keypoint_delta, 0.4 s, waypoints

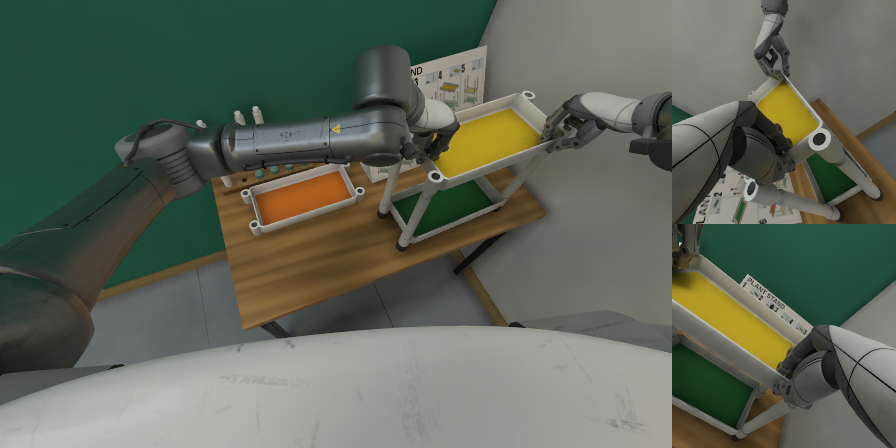R 444 441 428, -5 99 14, -39 -15 91, 0, tips 17 44 133, 25 57 135, 7 57 135, -11 46 60. L 176 438 392, 6 99 11, -92 9 -39, 0, tips 17 -43 133, 26 -56 135, 7 -56 135, -11 -46 60. Base. Head -6 61. Camera 749, 0 88 48, 100 0 0

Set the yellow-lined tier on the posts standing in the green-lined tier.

R501502500499499501499499501t503539477i496479489m497476483r500499501 L500502500499500501499500501t502460477i493521489m498521486r500501501 B500500500
